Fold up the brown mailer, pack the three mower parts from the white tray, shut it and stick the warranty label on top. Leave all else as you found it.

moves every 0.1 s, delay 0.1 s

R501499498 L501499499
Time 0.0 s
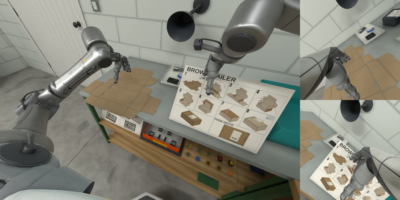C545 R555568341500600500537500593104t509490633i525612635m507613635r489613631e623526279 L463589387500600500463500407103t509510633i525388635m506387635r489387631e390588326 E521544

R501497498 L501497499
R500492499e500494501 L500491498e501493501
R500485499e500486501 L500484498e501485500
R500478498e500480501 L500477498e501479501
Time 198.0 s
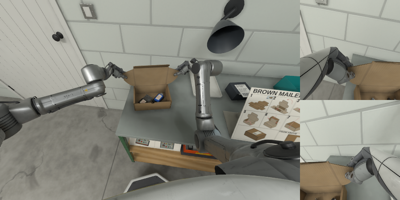C552 R542622399433573515522500598000t517542634i526555635m506558635r489545561e564636292 L461622394564573523534500406000t517458634i525444634m506442635r489454561e378585290 E487551

R495499478502516504500t500514495r500501499e495514471 L509500479502483496500t500485495e509530490
R492499479502517504500t500514495e491512472 L511499480502483496500t500485494
R488500482502517504500t500514495e487511475 L514500483502483497500t499486495
R485501484502517504500t500514495e483509478 L517500486502482497500t499486495i499508498m500508497
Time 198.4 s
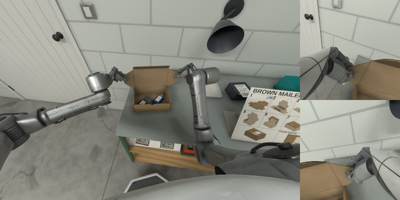C552 R540622391436569535548500588000t517542633i526556635m506558635r489546560e562641281 L464622386559569543558501419000t517457634i525442635m506444634r489454560e383597286 E487551

R483500486502517504500t500514495m500493497e481507481 L518501489503482497500t499486495i499509497m500506498
R482500488502517503500t500513495e480505484 L519501490503483497500t499485494m500504498
R481500490502517503500t499513495i497492497e479504486 L520501491503483497500t499484494i498509497
R480500491502517503500t499514495i497491496m500496498e478502489 L522501493503483497500t499484494
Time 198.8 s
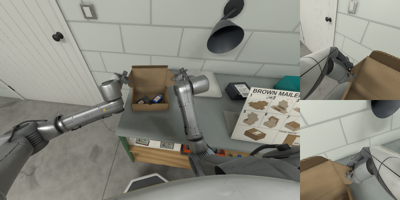C552 R535622387444566550567500575000t517542633i526558636m506556634r489546560e554644273 L469622383549565558576500435000t517458634i526440636m507445634r489454560e395607288 E487551

R476500494503517503500t499514495i498491497m500497499e476501493 L526501496503484498500t499484494m500504499
R474500496503516502500t500515494m500498499e477499498 L528500499502485499500t499484494
R480500499502509501500t500515494e485498501 L522500500501491499500t499484494i498511496
R488500500501502501500t499514495i498486495e494499503 L514500500t502483494i498513495m499508497
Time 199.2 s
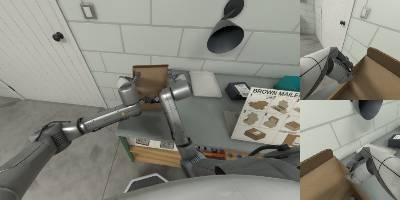C552 R528622386457562566584499555003t517541634i526563637m507558635r489546560e545644270 L476622382534562571590500456004t517459634i526436637m507441635r489454560e411613292 E487551

R492500500500498501500t499514495m499494497e499499503 Lt502483494m499509496
Rt499514495 Lt502483493m499510495
Rt499514495 Lt502483494
R494500498t499514495 L506501498t502483494
